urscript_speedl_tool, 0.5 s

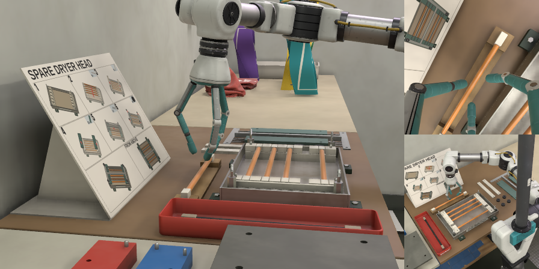R -3 276 1120, -12 99 3, 98 12 -19, 44, tips 0 -15 199, 31 18 200, -31 18 200. Camera 325, 0 21 98, 100 0 0

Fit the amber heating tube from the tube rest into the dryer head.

speedl(in_tool([-0.001, 0.005, 0.045, 0.00, 0.00, 0.00]), a=5)
rq_move(190)
set_thumb([0.000, 0.000, 0.000])
set_index([0.000, 0.000, 0.000])
set_middle([0.000, 0.000, 0.000])
